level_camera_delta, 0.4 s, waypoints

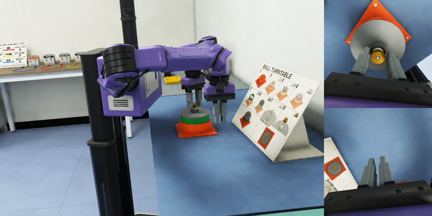R 172 373 1032, 0 100 -1, -100 0 -6, 12. L 113 405 1330, 0 100 0, -82 0 -57, 38. Base. Camera 1385, -2 30 96, 100 7 0

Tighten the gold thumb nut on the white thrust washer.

R500500500 L500500500500500500485 B500500500
